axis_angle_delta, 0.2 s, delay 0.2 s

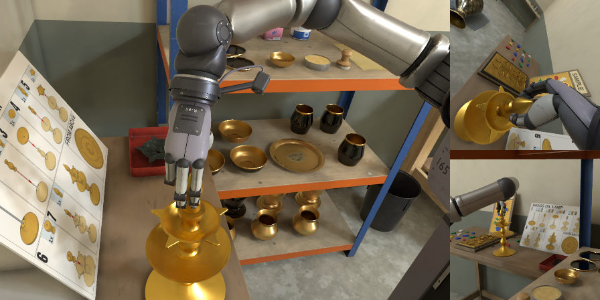R 533 38 246, 0 -2 -100, 19 98 -2, 35, tips 13 16 104, 20 63 105, 5 63 106, -9 34 55. Base. Camera 549 392 578, -12 -79 -60, -99 7 10

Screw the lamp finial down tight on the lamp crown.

position: 0.0 0.1 0.0; rotation: 0.01 0.01 1.00 45.1; gripper: 2.5; thumb: 0.0 0.5 0.0; index: 0.0 -0.4 0.0; middle: 0.0 -0.6 -0.1; ring: 0.0 0.0 -0.1
base: 0.0 0.0 0.0
